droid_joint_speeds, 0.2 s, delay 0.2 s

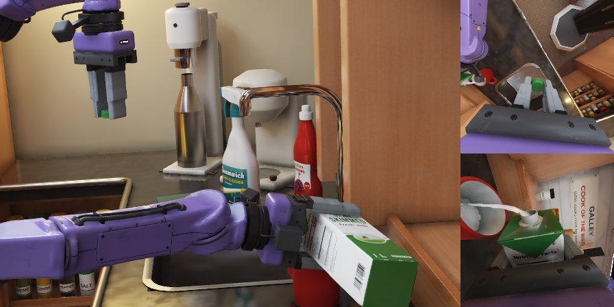R joints 80 36 93 69 2 31 -19, 818 -217 1053, 97 10 -21, 21 0 98, 72. L joints 143 -9 57 56 13 -117 136, 476 -70 1236, 0 0 -100, -72 70 0, 26. Torso joints 753. Camera 613 -1273 1442, 4 97 -23, 100 -5 -5

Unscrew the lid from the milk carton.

[0.00, 0.00, 0.00, -0.01, 0.00, 0.00, 0.00, 0.34, 0.00, 0.00, 0.00, 0.00, 0.00, 0.00, 0.00, 0.83, 0.000]
